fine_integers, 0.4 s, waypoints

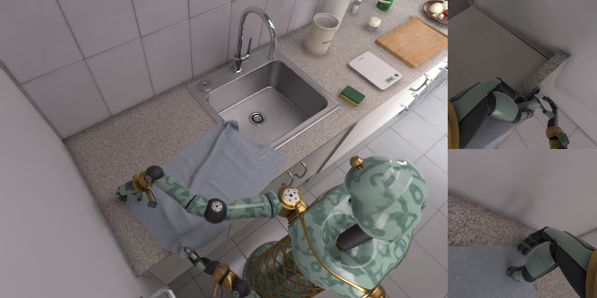R 458 -532 925, 4 -2 -100, 79 -62 4, 35, tips 13 16 105, 18 63 105, 3 63 105. L 399 -272 933, 25 -84 49, -14 47 87, 0, tips 13 -33 105, 18 -42 105, 4 -36 104. Camera 453 -81 1867, -35 -39 -85, -80 60 5
45846,-53193,92503,27952,13634,408,3511,1282,1563,10464,1761,6320,10518,340,6348,10535,39866,-27211,93345,10529,1509,2574,0,1314,-3293,10470,1820,-4170,10536,365,-3570,10409

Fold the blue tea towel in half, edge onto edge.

45817,-53133,92307,27949,13639,406,3503,1291,1493,10510,1741,6309,10506,366,6385,10508,39861,-27226,93351,10530,1507,2576,0,1812,-7016,8120,1409,-1605,8940,483,-2586,9701
